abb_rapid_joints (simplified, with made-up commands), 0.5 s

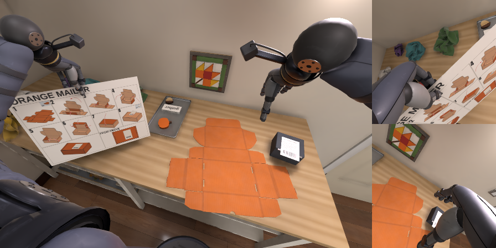R joints 93 28 -71 109 -118 100 -106, 529 -58 380, 0 0 -100, 100 0 0, 96, tips 15 -12 123, 21 106 124, 4 106 125, -13 107 122, -28 104 102. L joints 7 74 26 104 61 -104 35, 419 559 338, -14 -10 -98, -80 -57 17, 0, tips 16 -41 123, 20 -53 125, 5 -51 124, -12 -47 121, -27 -51 108. Torso joints 772. Base. Camera 125 30 663, 63 25 -73, 37 -93 0
T_ROB_R: MoveAbsJ [93.3,28.0,-71.3,109.1,-117.6,100.3,-106.3], v10, fine, tool0;
T_ROB_R: g_MoveTo 96.0;
T_ROB_R: Set_thumb [14.9,-12.0,123.1];
T_ROB_R: Set_index [21.1,105.6,124.2];
T_ROB_R: Set_middle [3.9,106.3,125.3];
T_ROB_R: Set_ring [-12.5,106.7,121.6];
T_ROB_R: Set_little [-28.2,104.3,102.2];
T_ROB_L: MoveAbsJ [7.2,73.8,26.1,103.6,61.3,-104.2,34.8], v10, fine, tool0;
T_ROB_L: g_MoveTo 0.0;
T_ROB_L: Set_thumb [16.4,-40.6,123.4];
T_ROB_L: Set_index [20.3,-53.1,125.0];
T_ROB_L: Set_middle [5.0,-50.9,124.1];
T_ROB_L: Set_ring [-11.7,-47.3,121.0];
T_ROB_L: Set_little [-26.7,-50.7,108.2];
Set_torso [771.9];
Set_base [0.0,0.0,0.0];

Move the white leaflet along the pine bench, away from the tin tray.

T_ROB_R: MoveAbsJ [93.3,28.0,-71.3,109.2,-117.6,100.4,-106.3], v10, fine, tool0;
T_ROB_L: MoveAbsJ [3.7,78.8,23.8,101.7,58.6,-104.7,54.7], v50, fine, tool0;
T_ROB_L: Set_thumb [17.5,-76.6,102.4];
T_ROB_L: Set_index [19.3,-30.1,113.0];
T_ROB_L: Set_middle [5.0,-45.7,121.7];
T_ROB_L: Set_ring [-11.0,-43.1,118.8];
T_ROB_L: Set_little [-26.6,-50.5,108.1];
